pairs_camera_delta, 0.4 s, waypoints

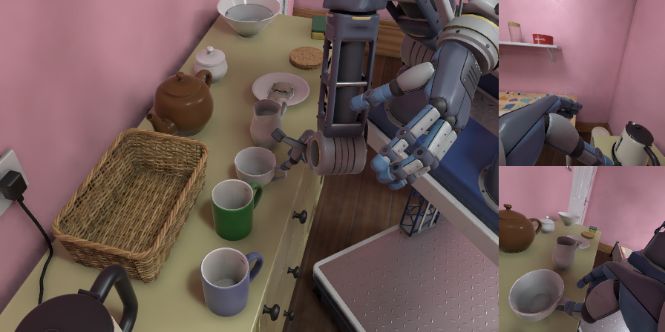R 79 -14 979, -50 44 74, 40 -64 65, 16, tips 12 19 104, 13 59 105, 5 37 62, -9 34 55. L 119 -33 476, -80 48 36, -6 -67 74, 81, tips 13 10 103, 18 -89 104, 3 -89 105, -11 -90 102. Camera 762, 0 -71 -70

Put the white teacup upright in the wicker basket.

R: position x=-14 y=+27 z=+34 grip=-1 thumb thumb_x=+0 thumb_y=+0 thumb_z=+0 index index_x=-1 index_y=+0 index_z=+0 middle middle_x=+0 middle_y=+0 middle_z=+1 ring ring_x=+0 ring_y=+0 ring_z=+0 | L: position x=+0 y=+0 z=+0
